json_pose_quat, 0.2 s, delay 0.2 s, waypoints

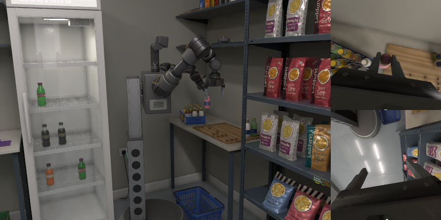R 398 -289 1203, -1 0 -100, 96 28 -1, 110. L 596 538 1111, 60 14 -79, 23 -97 1, 29. Base. Camera -184 -2096 1499, 14 97 -20, 99 -15 -2
{"right": {"position": [0.398, -0.289, 1.203], "rotation": [0.003, -0.600, -0.800, 0.002], "gripper": 0.110}, "left": {"position": [0.596, 0.538, 1.111], "rotation": [0.035, -0.939, -0.110, -0.323], "gripper": 0.029}, "base": [0.000, 0.000, 0.000]}

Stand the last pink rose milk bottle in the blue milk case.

{"right": {"position": [0.398, -0.290, 1.203], "rotation": [0.003, -0.599, -0.801, 0.002]}, "left": {"position": [0.542, 0.665, 1.129], "rotation": [0.075, -0.918, -0.220, -0.320], "gripper": 0.019}, "base": [0.000, 0.000, 0.001]}
